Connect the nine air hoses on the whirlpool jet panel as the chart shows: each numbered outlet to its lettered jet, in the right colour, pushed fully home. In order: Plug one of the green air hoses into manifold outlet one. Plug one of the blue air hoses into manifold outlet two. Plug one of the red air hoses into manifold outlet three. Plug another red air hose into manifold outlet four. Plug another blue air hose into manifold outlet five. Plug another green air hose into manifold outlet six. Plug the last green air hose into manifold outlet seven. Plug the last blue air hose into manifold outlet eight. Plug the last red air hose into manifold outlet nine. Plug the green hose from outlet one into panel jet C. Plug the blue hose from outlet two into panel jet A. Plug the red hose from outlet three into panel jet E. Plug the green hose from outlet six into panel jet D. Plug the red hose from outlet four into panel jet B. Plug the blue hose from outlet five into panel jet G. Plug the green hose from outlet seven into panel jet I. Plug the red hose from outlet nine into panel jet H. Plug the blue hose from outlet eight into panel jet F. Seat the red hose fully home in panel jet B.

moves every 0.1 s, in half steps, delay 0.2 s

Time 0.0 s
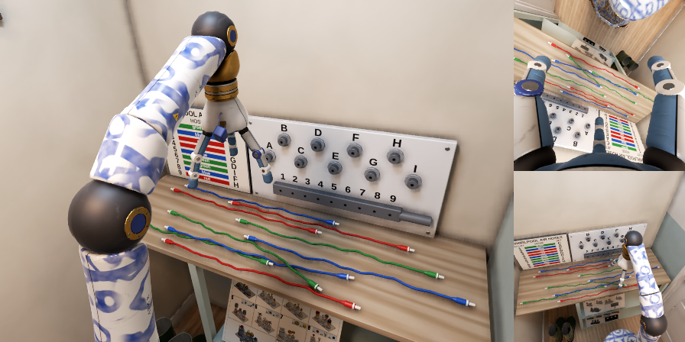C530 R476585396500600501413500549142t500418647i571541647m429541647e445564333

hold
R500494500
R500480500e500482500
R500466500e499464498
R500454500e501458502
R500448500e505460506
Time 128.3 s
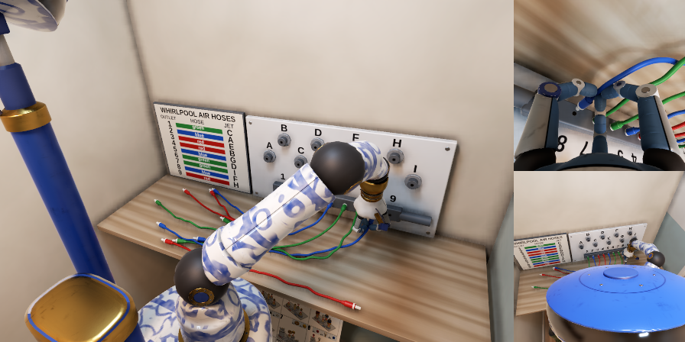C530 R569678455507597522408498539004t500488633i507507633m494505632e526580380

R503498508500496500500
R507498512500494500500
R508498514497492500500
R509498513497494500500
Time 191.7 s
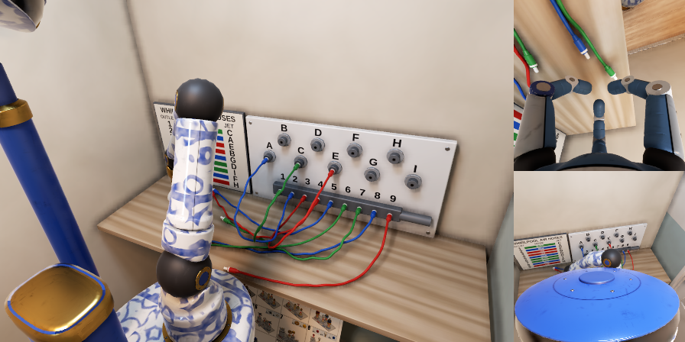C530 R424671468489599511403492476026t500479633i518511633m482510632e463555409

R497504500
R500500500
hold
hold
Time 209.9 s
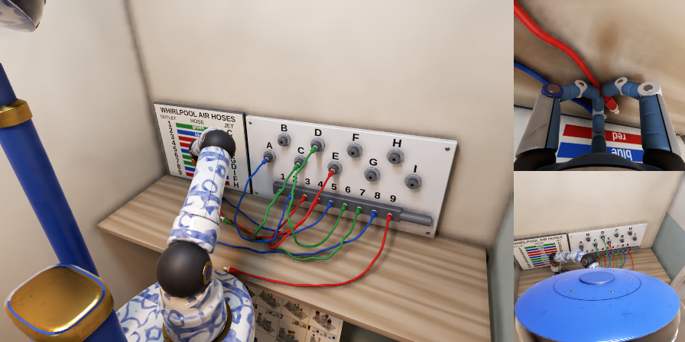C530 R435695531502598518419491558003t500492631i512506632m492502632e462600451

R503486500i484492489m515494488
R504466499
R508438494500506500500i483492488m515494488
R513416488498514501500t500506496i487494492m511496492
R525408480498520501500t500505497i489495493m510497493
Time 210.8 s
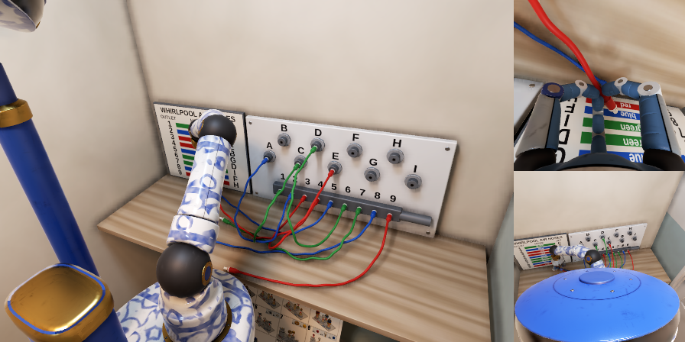C530 R440672527503598518428490569003t500492632i512506633m492502633e465585443

R562430450500524503500
R567436449500524503500
R569438445498524501500
R570440447497524502500
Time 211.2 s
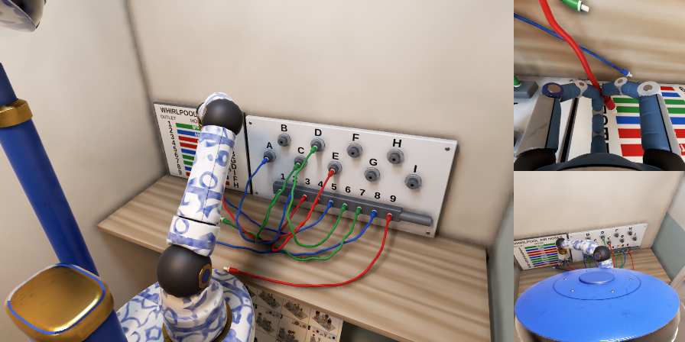C530 R453655517504598518442488581003t500492632i512505633m493501632e471571430

R572442445497524502500
R574446446498524501500
R576448445500524503500
R577450446500524503500
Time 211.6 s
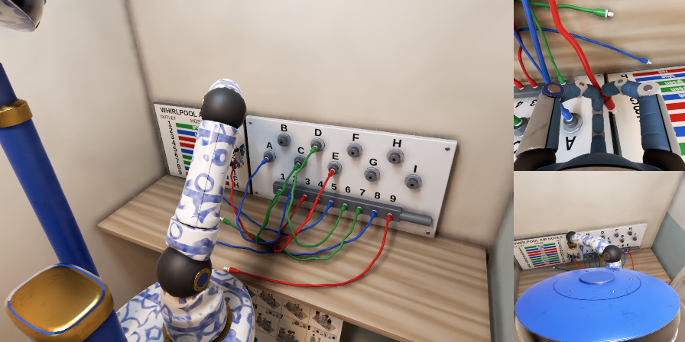C530 R468642505506598516458488590003t500492632i512505633m493501632e474561416

R579452452498524501500
R577462463498524501500
R574474476501524502500
R555488494500518500500
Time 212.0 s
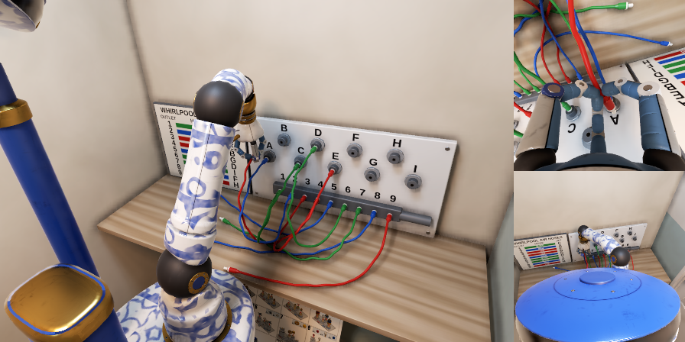C530 R485631493508598516475486596003t500492632i512505633m493501632e473555403

R530500508500510500500
R511504509500504500500t500507495i485493490m513496490
hold
Rt500504497i489495494m509498494
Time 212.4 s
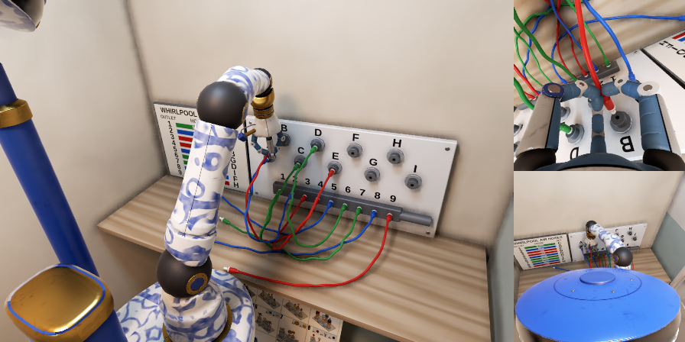C530 R497627491509598516488485598003t500492632i512505633m493501632e476555402

Rt500503498i490496495m508499495
R501500502
R507498510494498502500
R511496519491494504500
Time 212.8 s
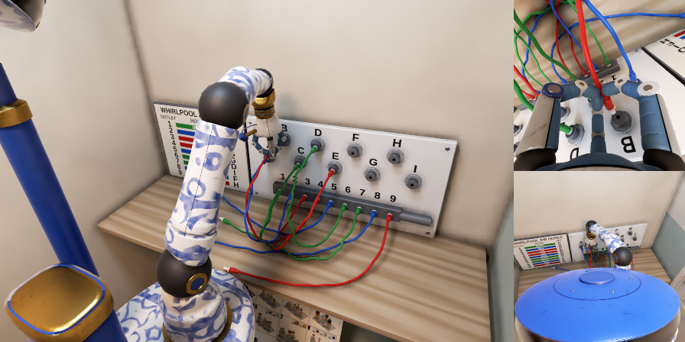C530 R498628491509598515489486598003t500492632i512505633m493501632e476556403

R515498524489494505500
R514498522491494504500t500504497
R508498511495496504500
R502498503i489495494m509498494
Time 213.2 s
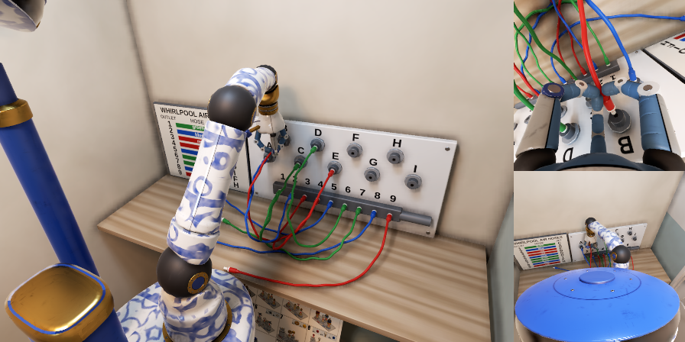C530 R500627495506599510486491599003t500492632i512505633m492501633e480560409

Rt500505496i488494492m510498493
Rt500506495i486494491m512497491
Rt500508494i484493489m514496489
R501500502t500509493i483492488m515495488
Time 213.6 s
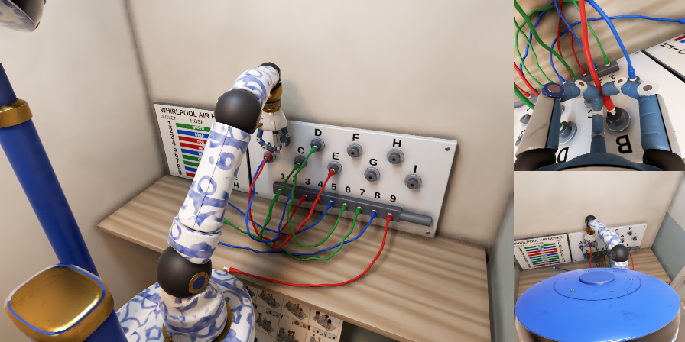C530 R501627496504600508485493599003t500492632i512505633m492501633e481562412

R502502503
R504502505
R506500508
R505498511
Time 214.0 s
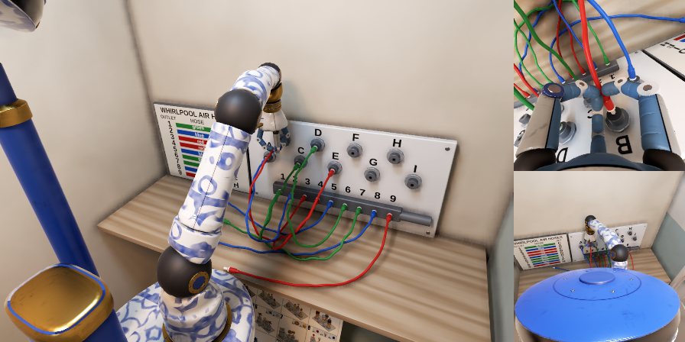C530 R501627496504600508485493599003t500492632i512505633m493501632e482563412

R505498511t500509493m515495488
R504500509
Re508508504
hold
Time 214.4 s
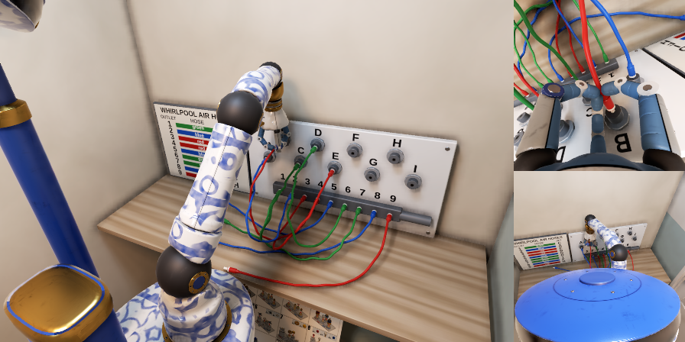C530 R502627498504600508485493599003t500492632i512505633m493500632e482564414

hold
hold
R501500502
R502500503t500511492i480490485m518494485
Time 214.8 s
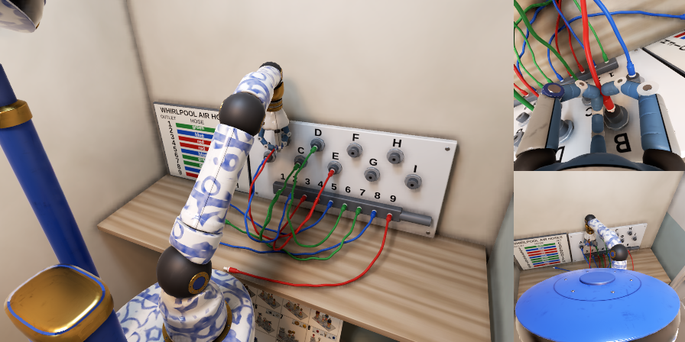C530 R502627499504600508485493599003t500492632i512505633m493500632e483565414

R507498512t500516486i474487476m524490476
R511500522t500517485i473487475m524490475
R514502529i473487475
R516502533t500518485m524491475
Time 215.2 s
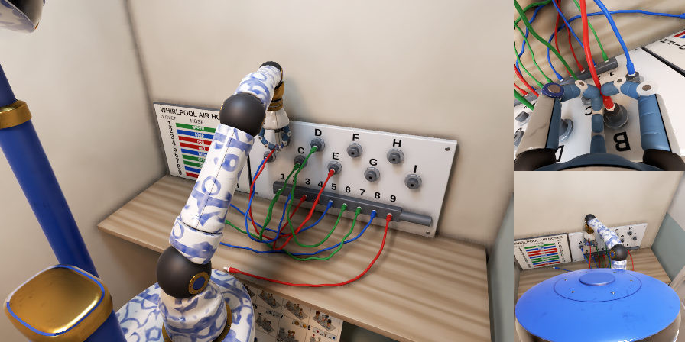C530 R503627500504600508485493599002t500492632i512504633m493500632e484566415

R515504531
R514502529
R516504528
R512504523
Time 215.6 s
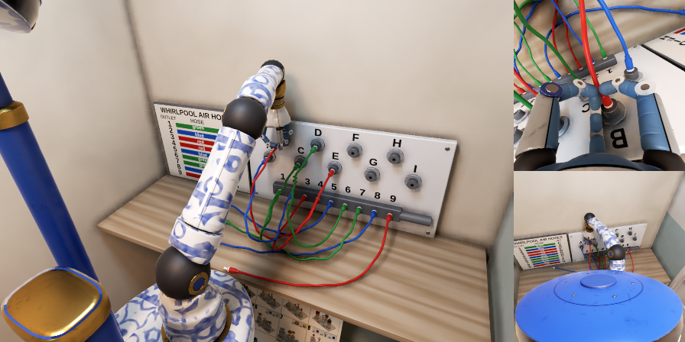C530 R504627502504600507485493599004t500489632i512501633m493496631e484569419

R504504509
R498504494
R499504496
Rm524493476
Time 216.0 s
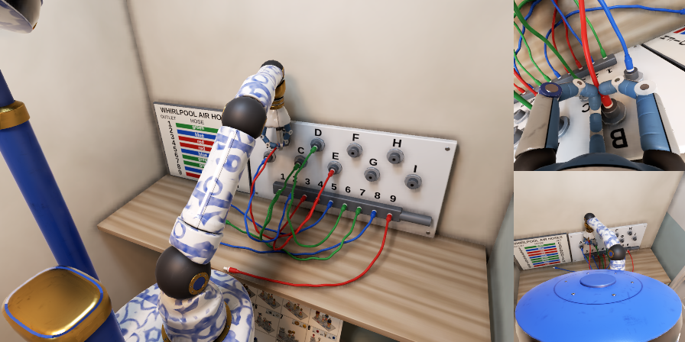C530 R504627502504600508485493599004t500489632i512501633m493496631e484569419

R504502505
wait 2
Rt500513489i480493482m517496484
Rt500499497i494501494m501505495
Rt500490500i505507499m490512500
Rt500488501i507508500m487513502
